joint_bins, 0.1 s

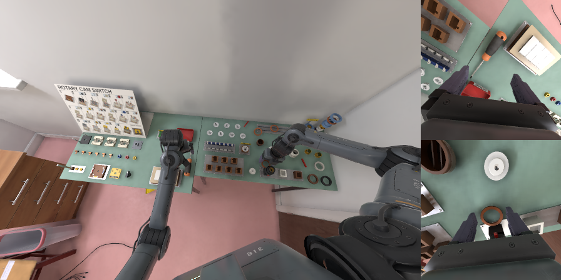R joints 24 71 -59 106 -65 -22 -34, 293 -395 23, -8 4 -100, -53 -85 1, 65. L joints 15 -4 -29 96 11 -111 19, 461 46 126, 0 0 -100, 0 100 0, 94. Torso joints 591. Base. Camera 215 -19 820, 37 -13 -92, -33 -94 0

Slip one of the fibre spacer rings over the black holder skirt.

127 128 128 127 129 128 127 176 128 128 128 128 128 128 128 255 128 128 128 128
